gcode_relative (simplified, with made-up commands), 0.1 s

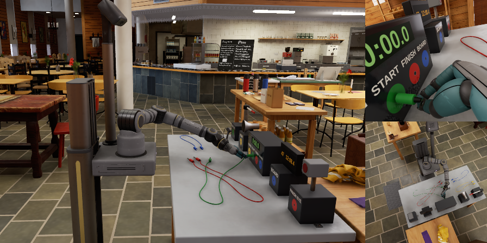R 637 65 41, 86 -2 -51, -2 -100 1, 0, tips 8 37 103, 15 41 105, 6 38 53. Base. Camera 208 -1450 588, 6 97 -23, 100 -6 2

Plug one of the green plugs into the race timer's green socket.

G91 G1 X2.7 Y1.1 Z1.2 A0.2 B0.0 C0.2 S0.0
M100 (base) -0.4 0.0 0.0
